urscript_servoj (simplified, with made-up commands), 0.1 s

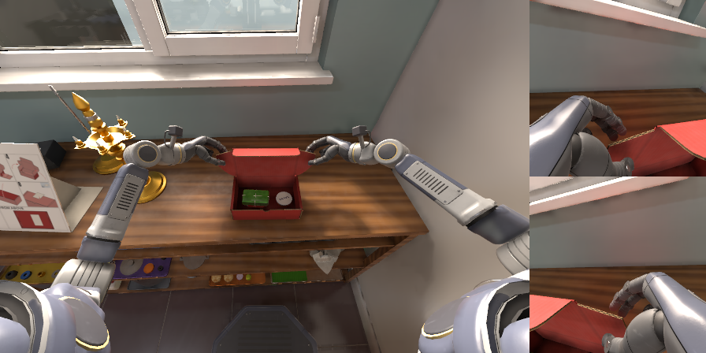R joints 60 72 -92 83 107 -33 21, 586 -156 165, -1 77 -64, 100 1 0, 29, tips 15 25 124, 23 70 125, 6 68 125, -10 40 66, -21 39 60. L joints 51 45 -57 86 72 -59 27, 583 143 168, 1 -76 -64, -100 -1 0, 29, tips 15 -24 124, 23 -68 126, 7 -69 125, -10 -40 66, -22 -39 60. Torso joints 596. Base. Head 0 50. Camera 111 0 633, 64 0 -77, 0 -100 0
right: servoj([1.0437, 1.2536, -1.6079, 1.4548, 1.8668, -0.5828, 0.3735])
right: rq_move(178)
right: set_thumb([0.015, 0.025, 0.124])
right: set_index([0.023, 0.070, 0.125])
right: set_middle([0.006, 0.068, 0.125])
right: set_ring([-0.010, 0.040, 0.066])
right: set_little([-0.021, 0.039, 0.060])
left: servoj([0.8895, 0.7825, -0.9993, 1.5064, 1.2482, -1.0357, 0.4678])
left: rq_move(177)
left: set_thumb([0.015, -0.024, 0.124])
left: set_index([0.023, -0.068, 0.126])
left: set_middle([0.007, -0.069, 0.125])
left: set_ring([-0.010, -0.040, 0.066])
left: set_little([-0.022, -0.039, 0.060])
set_torso([0.596])
set_base([0.000, 0.000, 0.0000])
set_head([0.0006, 0.8724])

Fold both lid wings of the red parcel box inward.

right: rq_move(198)
right: set_thumb([0.015, 0.029, 0.124])
right: set_index([0.023, 0.066, 0.125])
right: set_middle([0.006, 0.063, 0.125])
left: rq_move(199)
left: set_thumb([0.015, -0.028, 0.124])
left: set_index([0.023, -0.062, 0.126])
left: set_middle([0.007, -0.064, 0.125])
left: set_little([-0.021, -0.039, 0.060])
set_base([0.000, 0.000, 0.0001])
